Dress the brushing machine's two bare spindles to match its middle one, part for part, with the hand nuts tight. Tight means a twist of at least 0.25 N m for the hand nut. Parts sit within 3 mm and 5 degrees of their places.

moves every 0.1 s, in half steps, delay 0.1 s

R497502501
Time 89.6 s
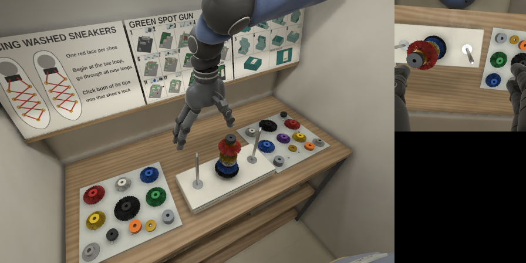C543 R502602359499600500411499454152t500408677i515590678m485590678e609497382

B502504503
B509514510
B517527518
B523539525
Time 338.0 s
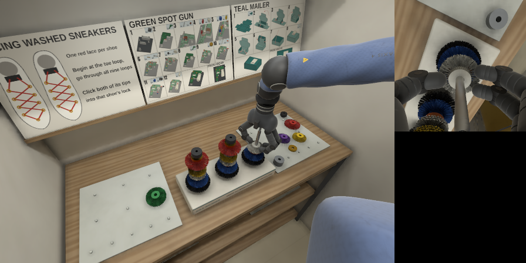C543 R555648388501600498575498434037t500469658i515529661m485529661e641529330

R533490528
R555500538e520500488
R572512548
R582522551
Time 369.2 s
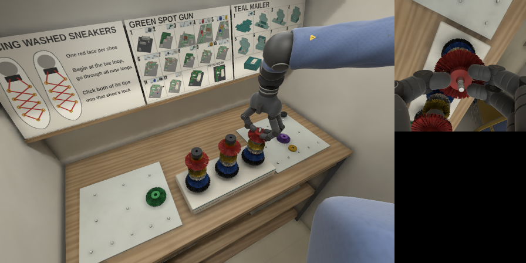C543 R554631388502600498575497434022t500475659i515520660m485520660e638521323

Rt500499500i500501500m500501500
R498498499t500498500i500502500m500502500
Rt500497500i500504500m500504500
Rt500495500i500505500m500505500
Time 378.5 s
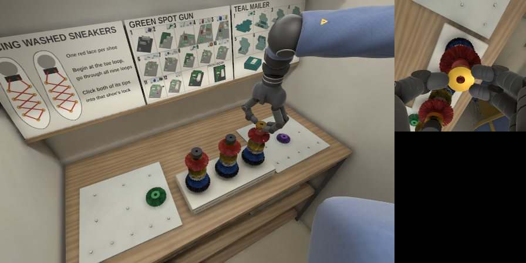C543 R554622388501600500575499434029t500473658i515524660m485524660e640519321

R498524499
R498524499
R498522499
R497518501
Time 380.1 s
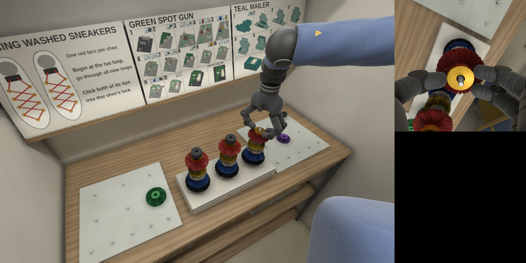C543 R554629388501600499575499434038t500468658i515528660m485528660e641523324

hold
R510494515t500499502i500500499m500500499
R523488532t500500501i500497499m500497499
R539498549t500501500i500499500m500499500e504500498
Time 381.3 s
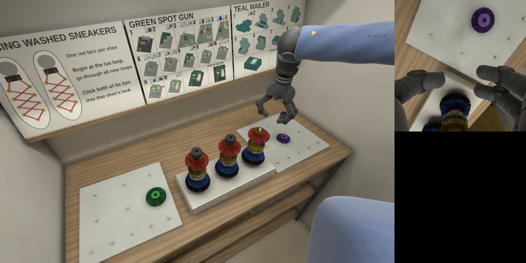C543 R579640421501600499582499443042t500467658i515531660m485531660e641531332

R553546573503486499500
R553546573503486499500
R553546573503486499500e506554542
R553548573503486499500e504560546
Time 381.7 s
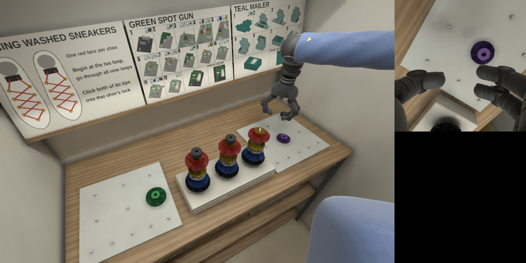C543 R591649438501600499588499452042t500467658i515532660m485531660e639538340

R554548574503488499500
R550544574503488499500e490556542
R550542574503486499500e490564547
R554544574501486498500
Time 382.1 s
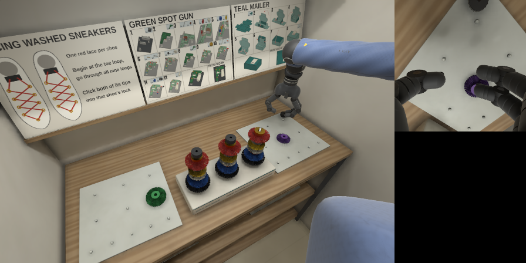C543 R602659454500600499592500461042t500467658i515532660m485532660e637550350

R554540574503488499500
R550534574503490499500
R547528570503494499500e462570547
R538520558e465566542
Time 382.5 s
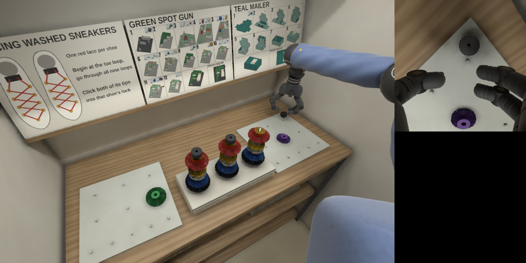C543 R614668471500600499595500469042t500467658i515532660m485532660e629563360

R529514542e470548529
R513506521502498497500
hold
hold
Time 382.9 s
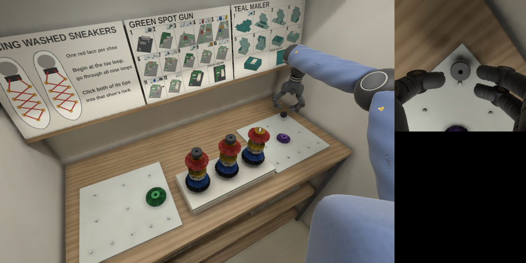C543 R620671479500600499595500470042t500467658i515532660m485532660e622574367

hold
hold
hold
R497496498
hold
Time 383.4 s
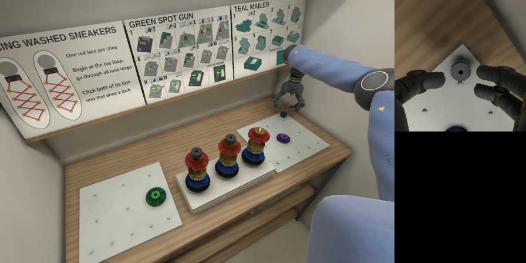C543 R620671479501600500595499470042t500467658i515532660m485532660e622573366

hold
hold
R499518497
R498536495502498501500
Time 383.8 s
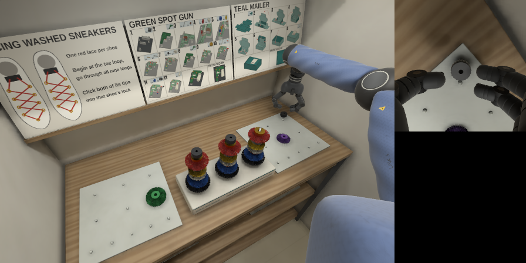C543 R620671479501600500595499470042t500467658i515532660m485532660e622573366

R498542495
R499534497500498500500
R498526499
R497518501
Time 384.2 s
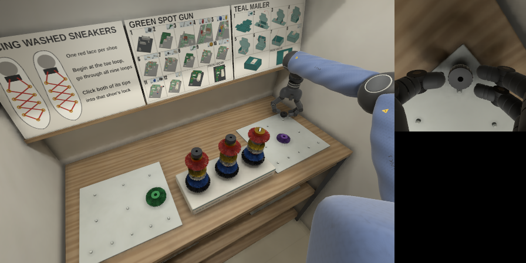C543 R620679478500600500596500471042t500467658i515532660m485532660e625576367

R498508499
hold
hold
Rt500506500i500496500m500496500
Rm500495500
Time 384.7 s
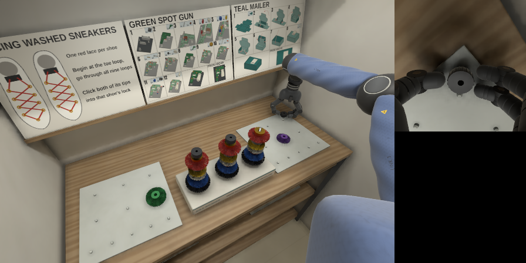C543 R620681478500600500596500471042t500467658i515532660m485532660e626577367

Rt500506500i500495500
Ri500495500m500495500
Rt500497500m500495500
Ri500496500m500501500
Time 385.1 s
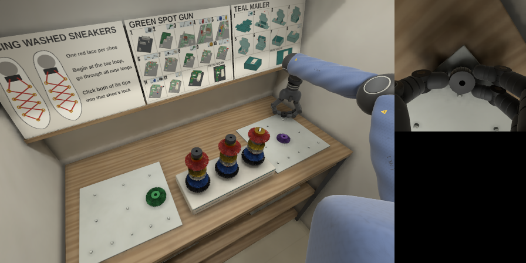C543 R620681478500600500596500471031t500473659i515527660m485527660e626577367

Ri500495500
Rm500502500
Ri500499500
Rt500504499m500497499
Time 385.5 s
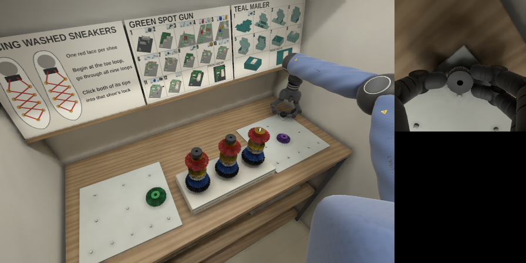C543 R620681478500600500596500471033t500470659i515522660m485527660e626577367

Rt500506498i500499499m500496499
Ri500498499
Rt500504499i500496498m500497499
Rt500504499i500495498m500497499
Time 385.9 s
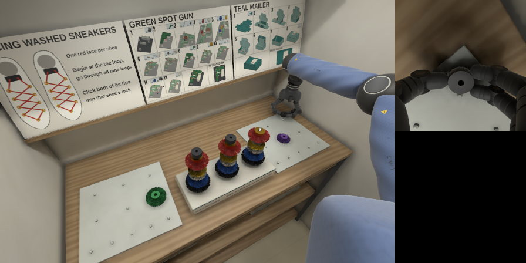C543 R620681478500600500596500471029t500472658i515523660m485525659e626577367

Rt500505499m500496499
Ri500494498
Rt500506498m500496499
R499496497
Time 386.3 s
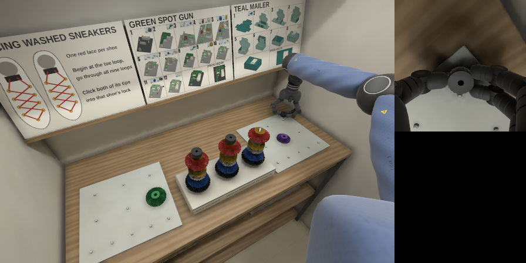C543 R620681478500600500596500471028t500473658i515523660m485524659e626577367

R496482495
R493462492
R484440479
R476426466500496500500
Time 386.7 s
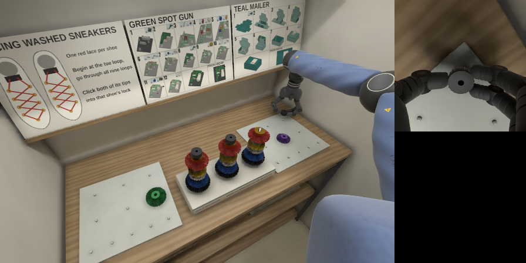C543 R619676477500600500596500471028t500473658i515523660m485524660e626575366

R466422451500486500500t500506498i500493497m500495498
R460426441499478502500
R458432437497470501500t500507497i500492497
R458440437497464501500t500508497m500494498
